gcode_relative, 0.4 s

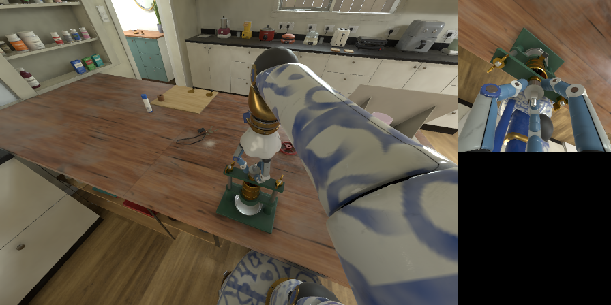R 288 203 214, -1 1 -100, 10 -100 -1, 25, tips 0 -21 146, 18 10 145, -18 11 146. Base. Head 20 46. Camera 16 179 557, 66 24 -72, 34 -94 0

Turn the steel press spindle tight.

G91 G1 X-0.3 Y0.0 Z-1.6 A-0.4 B0.3 C-36.6 S13.3
M100 (thumb) 0.0 -20.5 9.7
M100 (index) 24.7 13.9 15.3
M100 (middle) -23.5 14.5 15.1
